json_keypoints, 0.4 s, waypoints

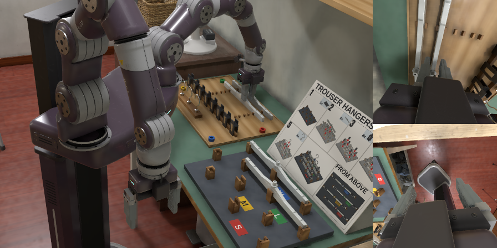R 310 -277 212, 0 0 -100, -52 -85 0, 94. L 207 642 51, 0 -1 -100, -63 -78 1, 23. Base. Camera 693 -936 931, -36 76 -53, 89 46 6
{"right": {"points": [310.5, -277.2, 331.7, 339.8, -228.4, 211.7, 280.3, -325.6, 211.7]}, "left": {"points": [208.0, 643.1, 171.4, 193.9, 625.7, 51.6, 220.9, 659.0, 51.3]}, "base": [0.0, 0.0, 0.000]}

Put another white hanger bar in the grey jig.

{"right": {"points": [310.6, -277.5, 331.6, 339.9, -228.6, 211.6, 280.3, -325.8, 211.6]}, "left": {"points": [207.5, 642.4, 148.5, 193.5, 625.3, 28.6, 220.5, 658.6, 28.4]}, "base": [-0.1, 0.0, 0.000]}
